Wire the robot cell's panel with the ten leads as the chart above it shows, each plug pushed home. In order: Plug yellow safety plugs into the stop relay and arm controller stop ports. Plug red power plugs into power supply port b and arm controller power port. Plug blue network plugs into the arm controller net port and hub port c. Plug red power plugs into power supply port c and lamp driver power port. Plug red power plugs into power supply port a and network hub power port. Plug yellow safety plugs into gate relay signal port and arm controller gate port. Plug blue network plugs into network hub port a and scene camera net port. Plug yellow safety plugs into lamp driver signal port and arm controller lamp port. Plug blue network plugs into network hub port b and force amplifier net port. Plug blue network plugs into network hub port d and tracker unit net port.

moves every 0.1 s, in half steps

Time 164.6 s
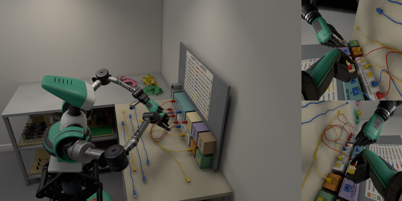C529 R526722567568573506491500600017t515524624i515570625m506543574r490540566l479539560e461692465 L515725603565571525464500593017t515475625i516430626m506456574r490460566l479461559e413680667

R512510468500522500500 L481504519500462500500e489478496
R512510468500522500500 L481506521500462500500e496482492
R512510468499522497500 L481506519500460500500
R512512470499524497500 L483506520500460500500
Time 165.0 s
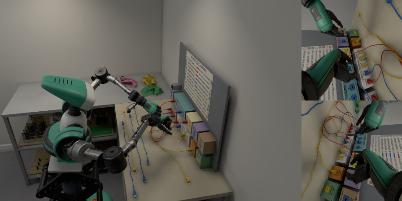C529 R528725560569572495507501600017t515524624i515570625m506543574r490540566l479539560e459692462 L511727608556571543439500579017t515475625i516430626m506456574r490460566l479461559e411676666

R514512469500524500500 L483506520500462500500
R514510469500522500500 L483508520500462500500
R514512469500522500500 L483508520500460500500
R512512470498522499500 L483510520500460500500
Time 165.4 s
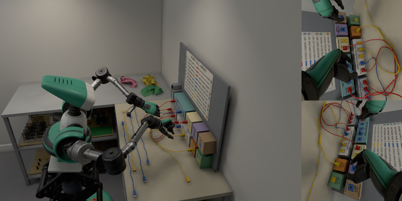C529 R531727553567572484523500597017t515524624i515570625m506543574r490540566l479539560e458693461 L507728613542571556420500560017t515475625i516430626m506456574r490460566l479461559e413676664

R512512468498522499500 L483510520500462500500e517486478
R514512469500522500500 L485510520502462501500
R513514471500522500500e500500500 L485510520502462501500
R514514469500522500500e498494499 L485512520500462500500
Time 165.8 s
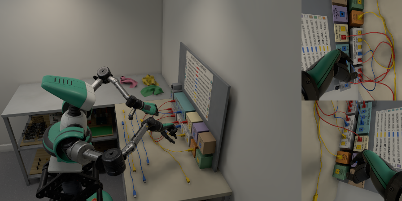C529 R534730546564572473538501592017t515524624i515570625m506543574r490540566l479539560e458694460 L503731618525571566407500536017t515475625i516430626m506456574r490460566l479461559e417673660

R513512471498522499500e500500500 L485514520499462502500
R513512471498522499500e502506501 L485514520499460502500
R512514470500522500500e503506503 L485514520502460501500
R514516469500524500500e503504503 L485516520502462501500
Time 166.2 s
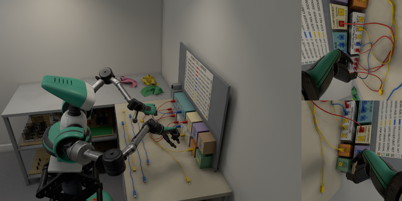C529 R537733539559572463553501585017t515524624i515570625m506543574r490540566l479539560e458694460 L500734622506571571400500508017t515475625i516430626m506456574r490460566l479461559e422673656

R514516469501524498500e503504503 L487516521500462500500
R515518467499524497500e505504506 L485520522500462500500
R518520462498528499500 L483524526500462500500
R520524458500532500500 L480528529500464500500
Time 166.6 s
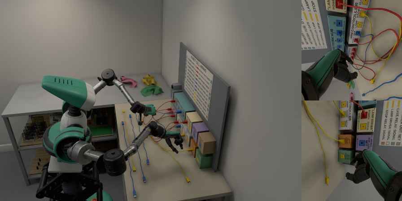C529 R540737531551572452568501573017t515524624i515570625m506543574r490540566l479539560e459695461 L496738628487571569402501481017t515475625i516430626m506456574r490460566l479461559e426674652

R520530456500536500500 L480536529501470503500
R523532453498538499500 L480538529501476503500
R526536451498538499500 L481542526500486500500e505516506
R523540453500538500500 L482548524500492500500e502514507
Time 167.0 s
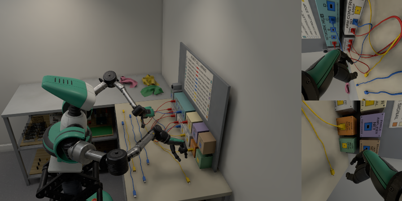C529 R545744521536571440585501552017t515524624i515570625m506543574r490540566l479539560e461697464 L491747633476571567406500466017t515475625i516430626m506456574r490460566l479461559e428678653

R523544453501538498500 L486552519e502514507
R523552455499536497500 L488558513
R521558459498530499500 L495558503
R520564464500522500500e512522521 L500554494
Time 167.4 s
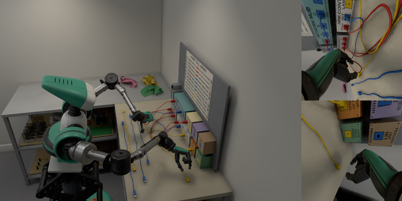C529 R549755511521571433595500531017t515524624i515570625m506543574r490540566l479539560e464702469 L489759635475570567406500465017t515475625i516430626m506456574r490460566l479461559e429682653

R515560473500512500500 L502542486
R510548482 L503530482
R504532489 L502518486
R502514494501500498500 L502508494
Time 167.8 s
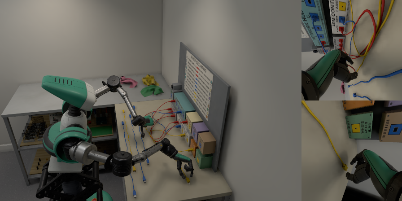C529 R551765508519571432596500527017t515524624i515570625m506543574r490540566l479539560e465706470 L490764632475570567406500466017t515475625i516430626m506456574r490460566l479461559e433686650

R501504498 L500502500
L500500500
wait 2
R499502502
R499504504
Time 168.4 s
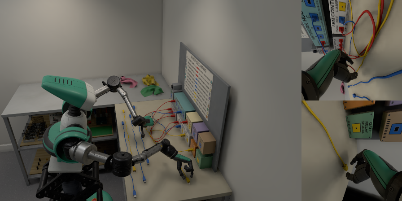C529 R551765508519571432596500527017t515524624i515570625m506543574r490540566l479539560e465706470 L490765632476570567406500466017t515475625i516430626m506456574r490460566l479461559e433686650

R498512506497498501500
R498518508497496501500
R498522506
R499520504500498500500
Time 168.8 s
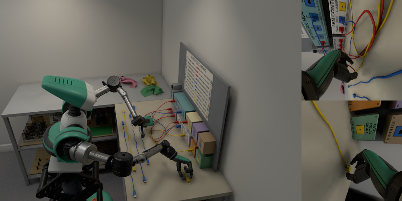C529 R551768509520571432596501529017t515524624i515570625m506543574r490540566l479539560e466708471 L490765632476570567406500466017t515475625i516430626m506456574r490460566l479461559e433686650

R499514502
R500506500
hold
hold
R501502496t501503500i500498500
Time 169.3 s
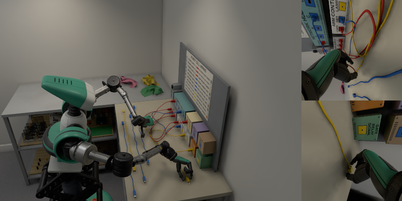C529 R551770509520570432596500529017t514524624i515569625m506543574r490540566l479539560e466708472 L490764632476571567406500466017t515475625i516430626m506456574r490460566l479461559e433686650

R502498494t501505500i500496500
hold
R501498496t500505500i500495500
Rt500504500i500495500
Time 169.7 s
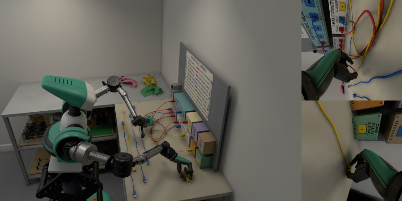C529 R551770509520571432596501529011t515529624i515566625m506543574r490540566l479539560e466708471 L490765632476570567406500466017t515475625i516430626m506456574r490460566l479461559e433686650

Rt500504500i500495500
Rt500504500i500495500
Rt500504500i500495500
R498500499t500504500i501495500
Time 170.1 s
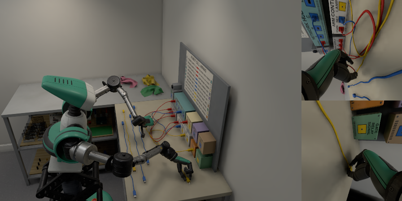C529 R551770509520571432596501529004t515533625i515561626m506543574r490540566l479539560e466708471 L490764632476570567406500466017t515475625i516430626m506456574r490460566l479461559e433686650

Rt500501499i500497499
Rt501506498i501493497m500500499r500501499l500501499
R501498498t501511496i502488495m500500497r500500497l500500497
R502494494t502515495i503486495l501500497
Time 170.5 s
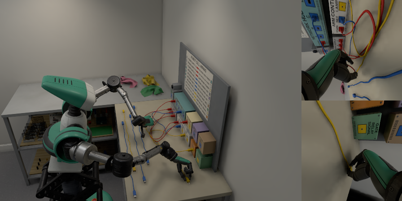C529 R551770508520571432596501529003t515533624i516559625m506543573r490540565l479539559e466708471 L490765632476570567406500466017t515475625i516430626m506456574r490460566l479461559e433686650

R502488486t502512496i502490497m500500497r500500497l501500497
R503482476t501507498i501495498m500500497r500500497l501501497
R507482458i500494498m500500497e487486475
R510484442t501506499m500500497r500500497l500500498e484486470
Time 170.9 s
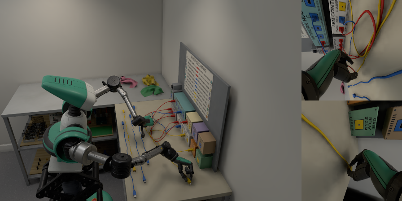C529 R552767503520571432596501529002t515534624i516560625m506544569r491540561l479540555e464707468 L490764632476571567406500466017t515475625i516430626m506456574r490460566l479461559e433686650

R511488430m500500497l500500498
R513492426
R513494431m500500497r499501498l500501499
R509496444
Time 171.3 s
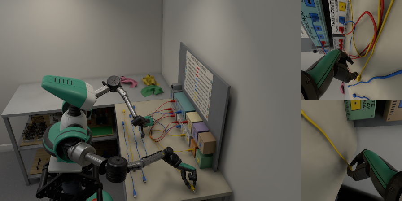C529 R555765489520571432596501529003t515534624i516560625m506544566r490540559l479540553e460706460 L490765632476570567406500466017t515475625i516430626m506456574r490460566l479461559e433686650

R504498466
R503498482
R502498494m500501500r500502499l500501499
hold
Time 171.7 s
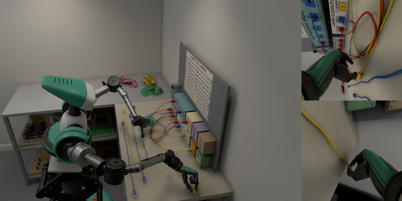C529 R556765484520571432596501529003t515534624i516560625m506544565r490541558l478541553e458706458 L490765632476570567406500466017t515475625i516430626m506456574r490460566l479461559e433686650

hold
L494500500500498500500t500497500i499504500
L487500502500494500500t501491498i501509498m500500499r500500499
L475502505500488500500t500497500i500503500m500501500r501500500
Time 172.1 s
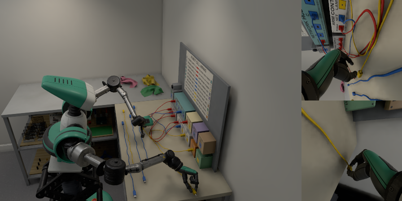C529 R556765484520571432596501529003t515534624i516560625m506545565r490542557l478542552e458706458 L488765633474570566407500463009t515470624i516436625m506456574r490460566l479461559e433686651

L468506507498484499500r500500501
L473512506500486500500m500500501r500500501
L482518503500490500500
L491522501
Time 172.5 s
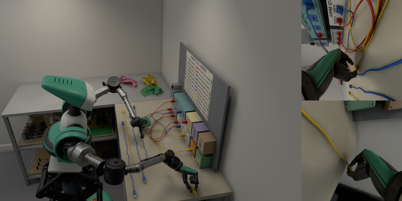C529 R556765484520571432596501529003t515534624i516560625m506545565r490542557l478542552e458706458 L483768633468571563411500455011t515472625i516434626m506457575r490460567l479461559e433688652

L496522501
L500516500
hold
hold
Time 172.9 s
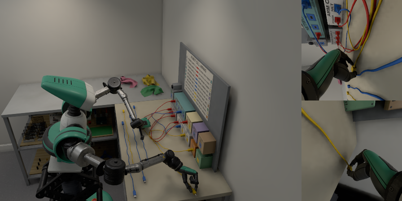C529 R555765484520571432596501529003t515534624i516560625m506545565r490542557l478542552e458706458 L483770633468571563411501455011t514472625i515434626m506457575r490460567l479461559e434690651

hold
L498502499t501496500i500504500e501496496
L498500499500502500500t501493500i501506500e498490499
L498500499i501507500
L498500499t501494500i501508500
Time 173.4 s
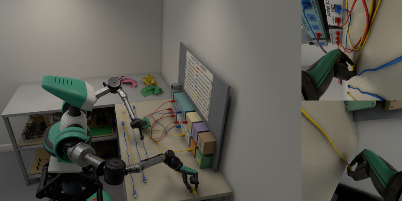C529 R556765484520571432596501529003t515534624i516560625m506545565r490542557l478542552e458706458 L483769633469571564411501455004t514466625i515438626m506456575r490460567l479461559e434689651

Lt501494499i501508499
Lt501497499i501506498
Lt501492497i502510496m500500498r500500498l500500499
Lt502487495i503515494m500500497r500500497l500500497
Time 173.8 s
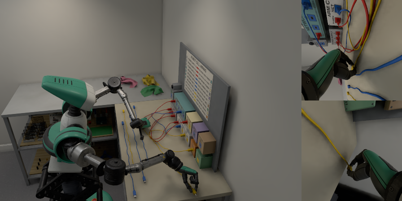C529 R556765484520571432596501529003t515534624i516560625m506545565r490542557l478542552e458706458 L483769633469571564411501455003t515466625i515440626m506456574r490460566l479461559e434689651

Lt502484494i503516494l501500497
Lm500500497r500500497
R499498502 L500500500497502501500m500500497r500500497l501499498
R497498510 L499490497497504501500t502484495i503517494m500500497l500500498
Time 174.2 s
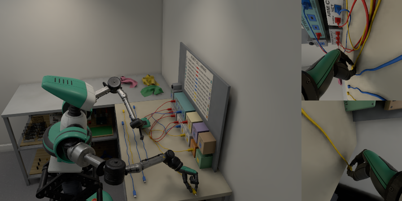C529 R556765484520571432596501529003t515534624i516560625m506545565r490542557l478542552e458706458 L483769633469571564410500456001t515465624i516440626m506456571r490460562l479461556e434689651

R493496521e504492508 L500476494500508500500m500500497r500500497l500500498
R486494544501498498500e508490513 L501450490501518498500t502486496i502514495m500500497r500500497l500500498
R480488563501494498500 L503428484500528500500t501491497i500510497m500500497l500499498
R478486569500486500500 L505420478500534500500t501493498i500508498m500500497r500499498l500499498
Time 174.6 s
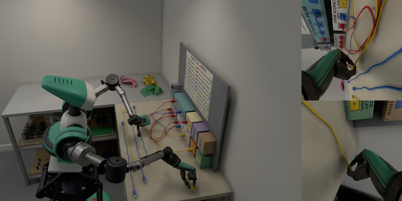C529 R553764492522571433595500531003t515534624i516560625m506545565r490542557l478542552e460705460 L484760631477571567406500467002t515465624i516440626m506456567r490460559l479460553e430683653

R480482563500478500500 L508420473500536500500m500500497
R483486553500470500500 L510428469500536500500t501492498m500499498l500499499e467462513
R487486542500466500500 L510436468500538500500r499499499e467466511
R489488534500464500500t501508497 L516442463500538500500
